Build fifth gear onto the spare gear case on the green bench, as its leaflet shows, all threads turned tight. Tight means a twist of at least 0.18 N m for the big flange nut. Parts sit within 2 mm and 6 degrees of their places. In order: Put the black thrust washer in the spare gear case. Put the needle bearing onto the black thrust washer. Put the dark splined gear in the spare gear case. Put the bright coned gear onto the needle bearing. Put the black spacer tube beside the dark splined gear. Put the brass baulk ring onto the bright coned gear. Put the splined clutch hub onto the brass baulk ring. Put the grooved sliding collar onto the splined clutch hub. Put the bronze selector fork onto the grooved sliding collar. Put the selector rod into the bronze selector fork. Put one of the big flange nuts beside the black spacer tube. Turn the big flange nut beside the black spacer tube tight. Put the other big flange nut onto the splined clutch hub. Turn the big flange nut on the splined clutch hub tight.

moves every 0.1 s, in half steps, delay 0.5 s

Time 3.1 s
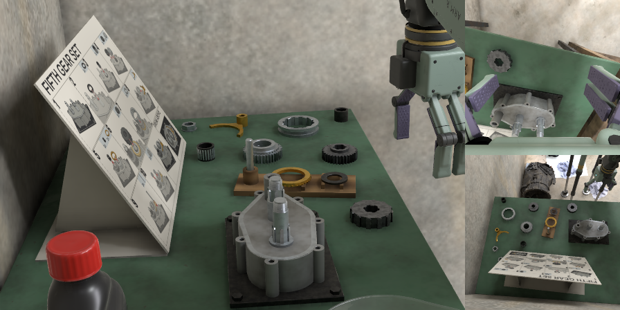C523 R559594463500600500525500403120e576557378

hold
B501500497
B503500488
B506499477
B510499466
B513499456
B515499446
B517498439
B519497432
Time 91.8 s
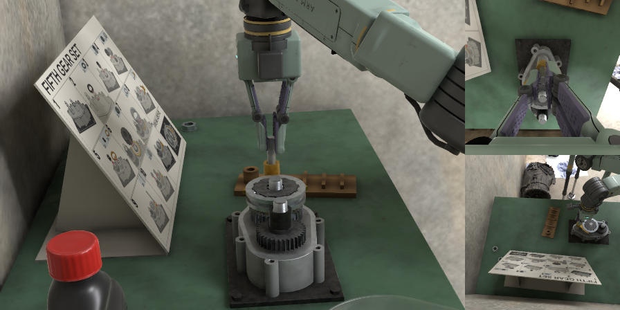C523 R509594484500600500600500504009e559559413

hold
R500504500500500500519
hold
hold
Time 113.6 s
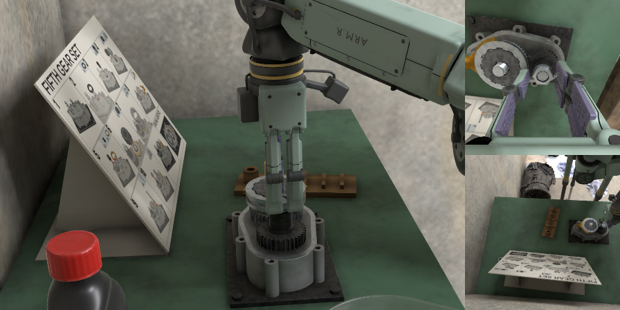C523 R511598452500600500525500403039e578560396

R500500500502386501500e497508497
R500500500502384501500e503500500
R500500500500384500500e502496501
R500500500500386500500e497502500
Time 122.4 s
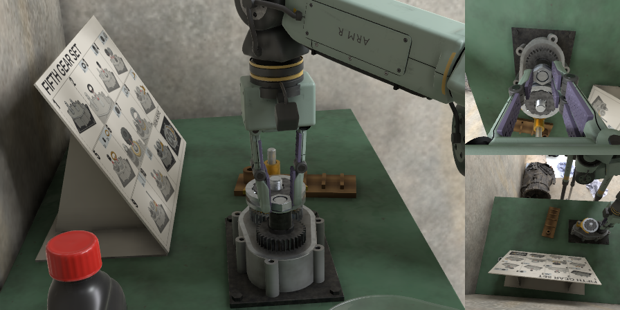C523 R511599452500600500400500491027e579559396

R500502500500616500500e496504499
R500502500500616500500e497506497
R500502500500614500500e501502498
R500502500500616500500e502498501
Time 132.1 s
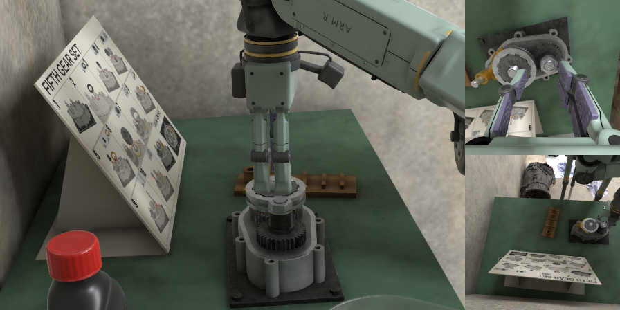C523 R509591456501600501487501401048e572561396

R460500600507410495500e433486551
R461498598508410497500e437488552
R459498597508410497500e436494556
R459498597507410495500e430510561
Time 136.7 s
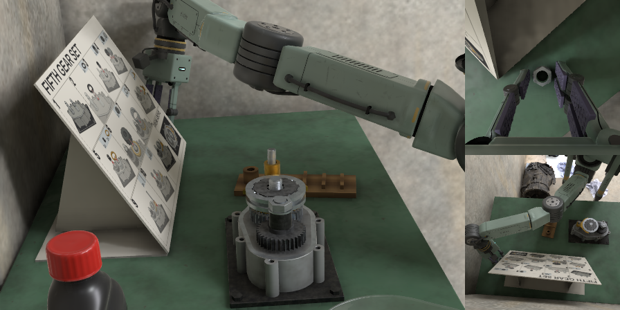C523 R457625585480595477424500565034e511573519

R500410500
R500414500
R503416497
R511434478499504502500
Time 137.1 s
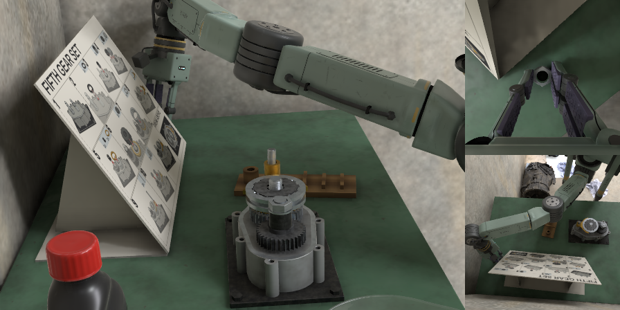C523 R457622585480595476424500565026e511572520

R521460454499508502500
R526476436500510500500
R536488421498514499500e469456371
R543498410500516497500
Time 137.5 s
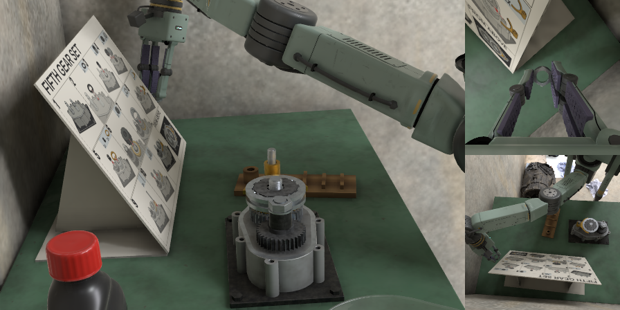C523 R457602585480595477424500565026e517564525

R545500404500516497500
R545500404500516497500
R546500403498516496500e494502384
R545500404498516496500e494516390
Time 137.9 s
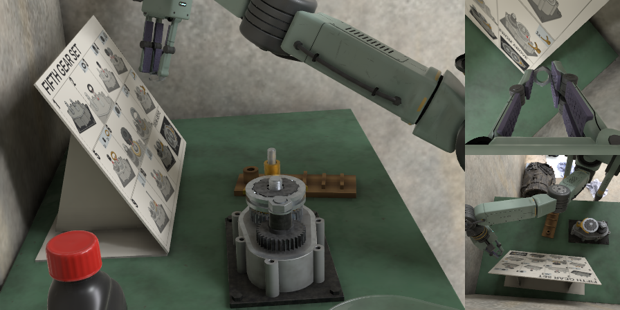C523 R460591577477595478428499569026e514556512

R543502403498516499500e507510390
R546500403498516499500
R546500403498516499500
R545500404500516497500
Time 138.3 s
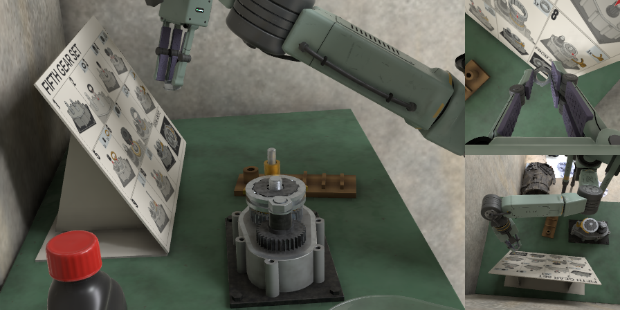C523 R470590557474595481437498578026e511548482

R545500404498516496500
R545498404498516499500
R545500404498516499500e555516402
R545500404498516499500
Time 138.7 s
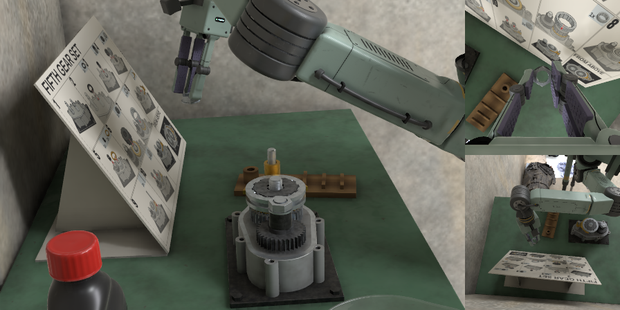C523 R480590536472595484448499585026e513550458

R546500403498518499500
R545500404500518497500e573532412
R545500404498516496500e597514414
R546498403498516499500e614510419
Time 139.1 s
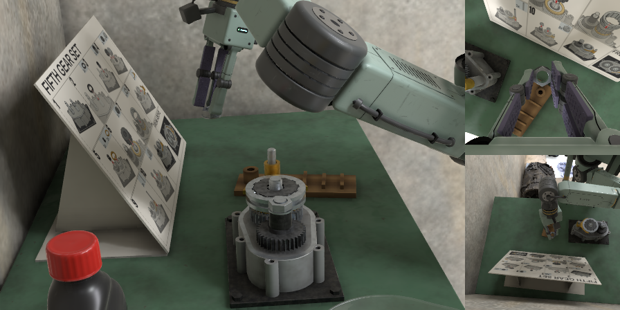C523 R489589515471595488459499591026e521552435

R545498404498516499500e619516428
R540506416498514499500e615518443
R532518435498512499500e600518457
R521526460500508500500e572514475
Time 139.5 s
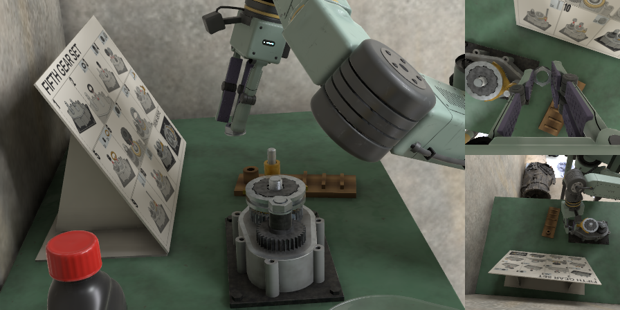C523 R499589494469595492472499596026e535559415

R508526481e547502488
R502518494e525492498
R501510498
hold
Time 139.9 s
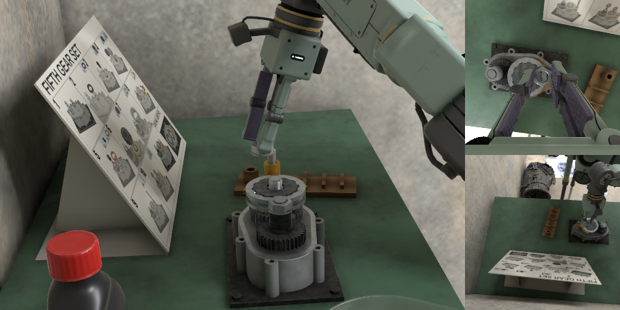C523 R508589474469595495483500599026e561562399

hold
hold
R500506500
R499514502500500497500
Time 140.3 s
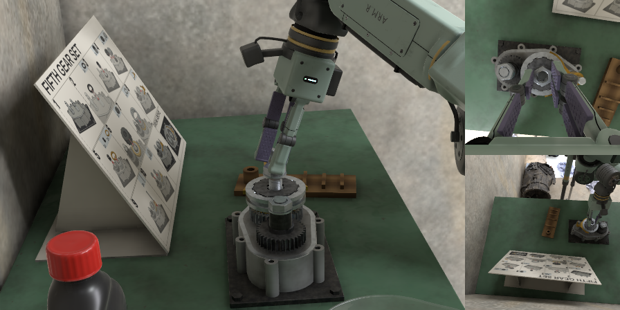C523 R511594468469595496487500599026e572563396

R500516503
R502512501500500500500
R500508500
hold
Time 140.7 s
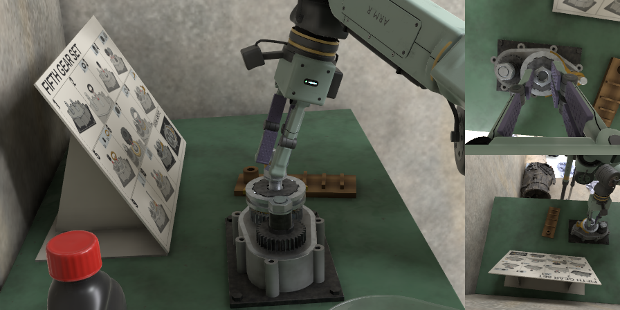C523 R511594468469595496487500599026e572563395

hold
R500508500500500500513
hold
hold
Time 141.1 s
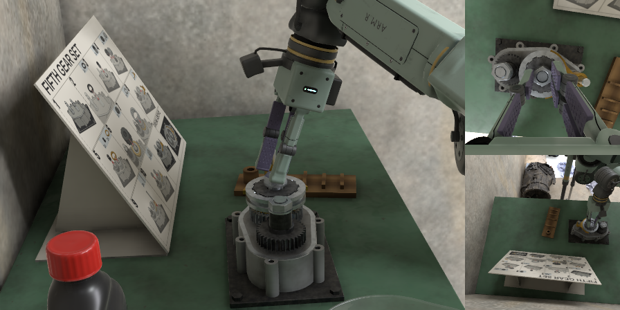C523 R511597468469595496487500599026e572564395

hold
hold
hold
R500498500502500488500
R497498500505500470500
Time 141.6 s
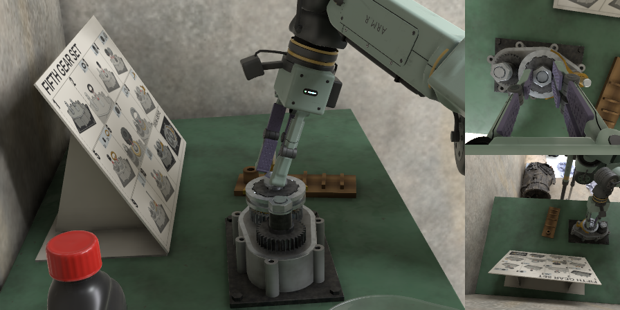C523 R511598468469595496487500599033e572564395

R496500499505496460500
R497500500507486461500
R499498502505462473500
R500500500502432488500e498480509
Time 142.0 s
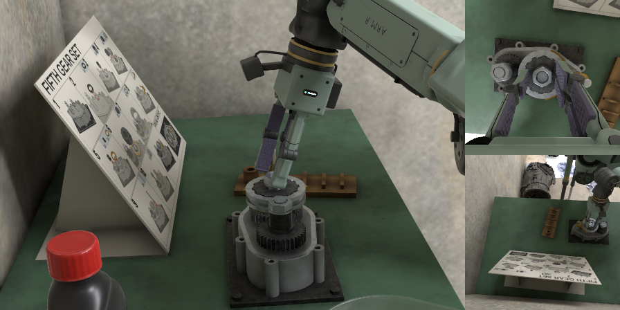C523 R511598468470595496487500599039e572564395

R500500500501410498500e502496501
R498500499502404501500e503500500
R500500500499412502500e503498500
R500500500500426500500e504496501
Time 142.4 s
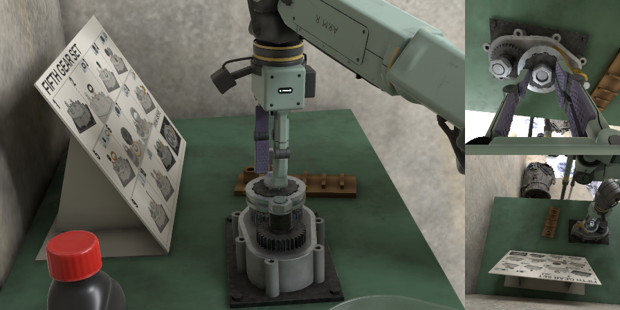C523 R510598468498600500478500598039e565561398

R500500500500450500479
R500502500500478500500
R500502500
R500502500500500500500
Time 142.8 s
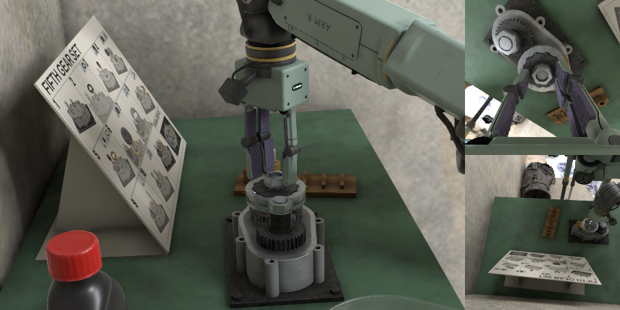C523 R510598468500600500423500564039e564558399

hold
R500502500
hold
hold
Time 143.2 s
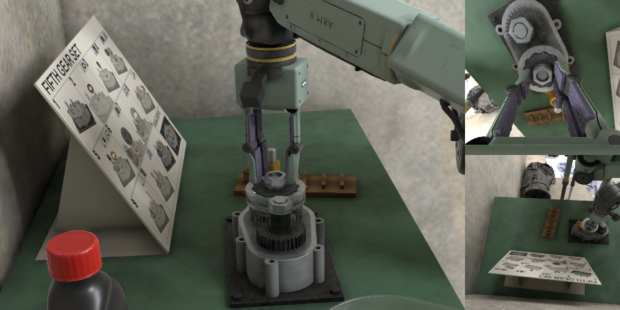C523 R510598468500600500408500538030e566557400

R500502500500546500500
R500502500500592500500
R500504500500608500500e474540491
R500504500500608500500e494510498
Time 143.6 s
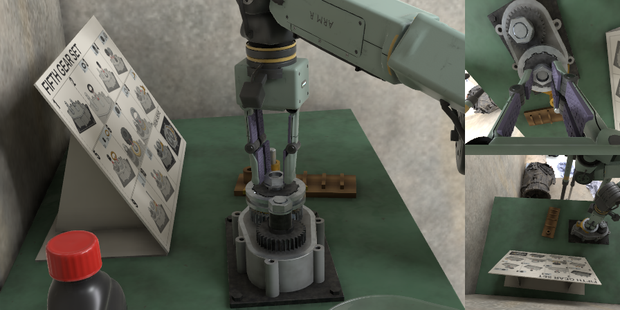C523 R510598468500600500407500538027e566557400

R500504500500612500500e501502498
R500504500500612500500e507494501
R500504500500610500500e503498500
R500504500500610500500e498504499
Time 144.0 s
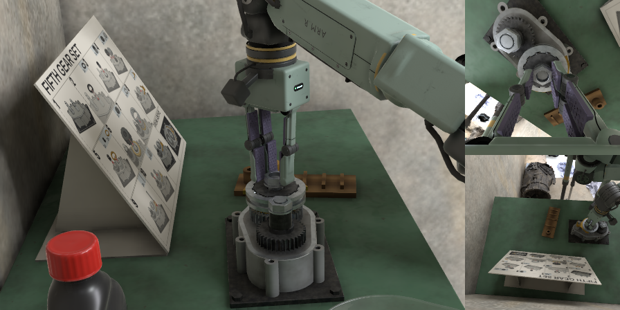C523 R510598468500600500432500573026e562562399

R500504500500610500500e500502500
R500504500500610500500e500502500
R500504500500612500500e497504500
R499504502500608500500e496506499
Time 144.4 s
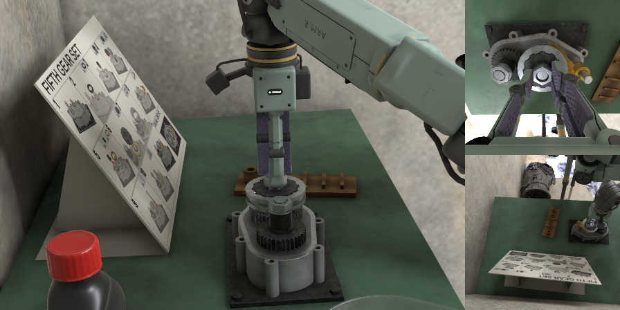C523 R510598468500600500508500600026e561563399

R499504502500612500500e497502500
R499504502500610500500e500500500
R500504500500608500500e504496501
R500504500500610500500e502498501
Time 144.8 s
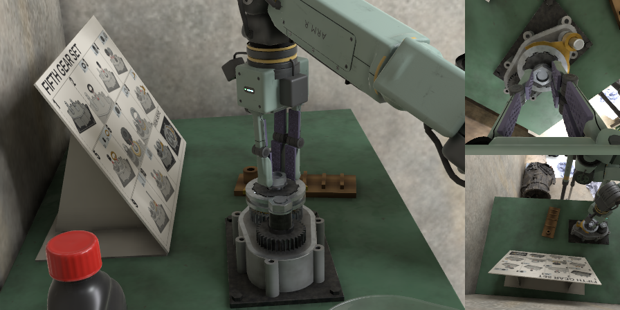C523 R510598468500600500579500562026e561563398

R500504500498612499500e497502500
R500504500498612499500e499498502
R502504501500610500500e502498501
R502504501500608500500e497504500
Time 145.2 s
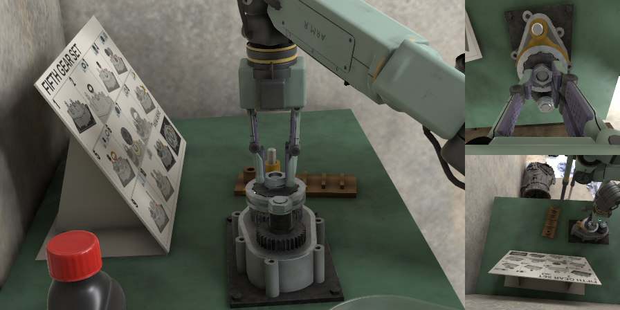C523 R510598468500600500599500484026e561564398

R500504500498610499500e493506499
R500504500500612500500e497504500
R500502500500610500500e493510499
R500502500500604500500e492510501
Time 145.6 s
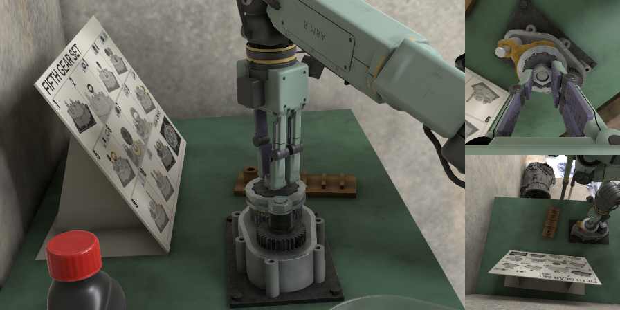C523 R510598468500600500554500416026e561563398

R500502500500566500500
hold
Re503496500
hold
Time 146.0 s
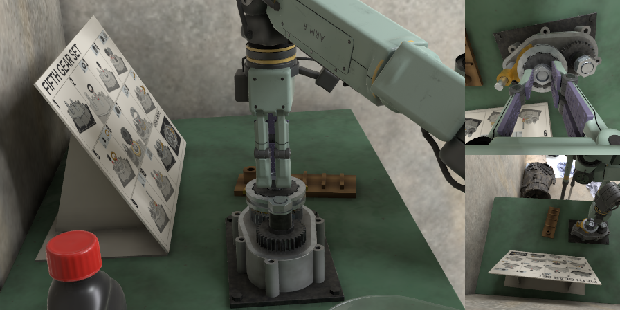C523 R510598468500600500476500403026e561564398

hold
R500502500500500500513
hold
hold
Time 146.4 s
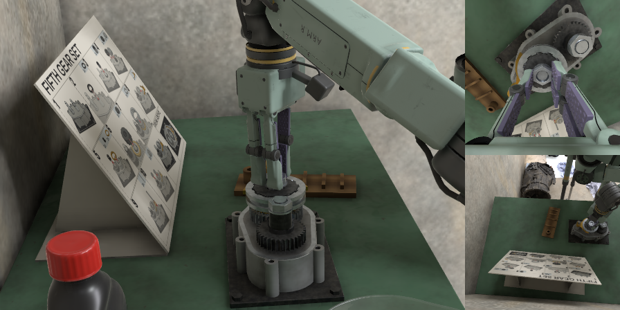C523 R510598468500600500441500420026e559566398

hold
hold
hold
R500500500500492500500
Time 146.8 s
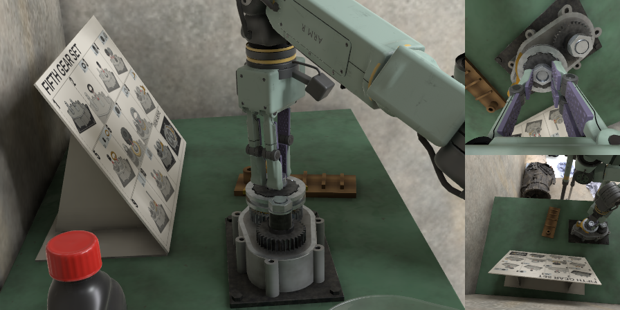C523 R510598468500600500440500420027e560565398

R500500500500452500500
R500500500500408500500e538446511
R501500498500392500500e529460509
R500500500500386500500e509490502
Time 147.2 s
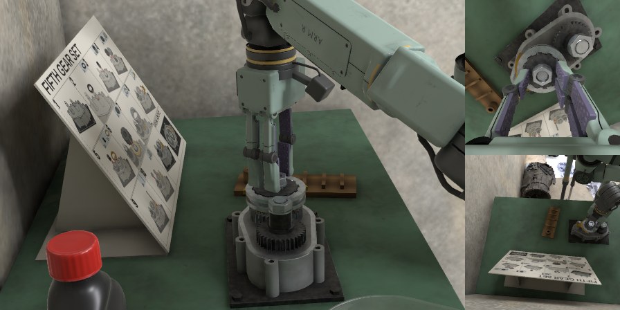C523 R510599468500600500441500420039e560565398

R500500500500384500500e496504499
R500500500500386500500e496506499
R500500500500386500500e498504499
R500500500500384500500e500500500
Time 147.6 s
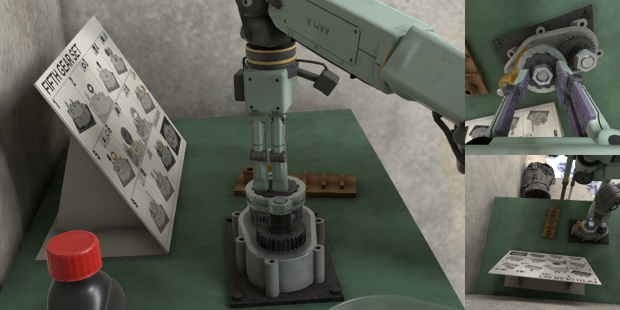C523 R510599468500600500483500401040e564560399

R500500500500386500500e504494501
R500500500500384500500e503496500
R500500500500384500500e498502499
R500500500500386500500e496506499
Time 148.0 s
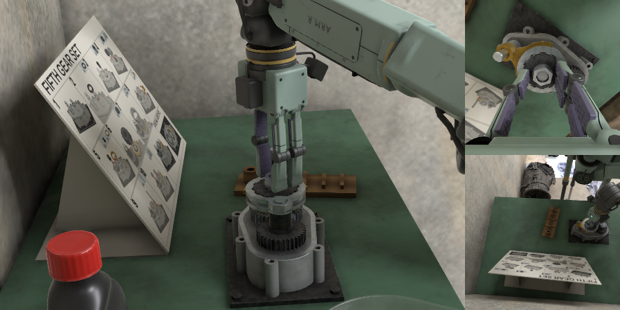C523 R510599468500600500565500424039e565558399

R500500500500386500500e498504499
R500498500499386502500e500502500
R500500500499386502500e500500500
R500500500500384500500e502496501
